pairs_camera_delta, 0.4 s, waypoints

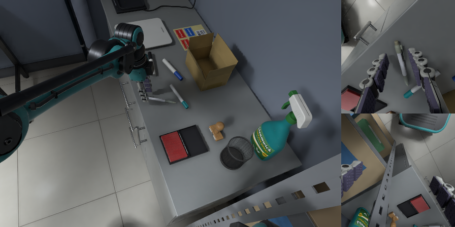R 78 271 399, -7 52 85, -91 -39 16, 116. L -90 -79 810, 10 54 83, 17 -84 52, 38. Camera 697, 7 -52 -85

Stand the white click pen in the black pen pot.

R: position x=+0 y=+0 z=+0 | L: position x=-3 y=+11 z=+21
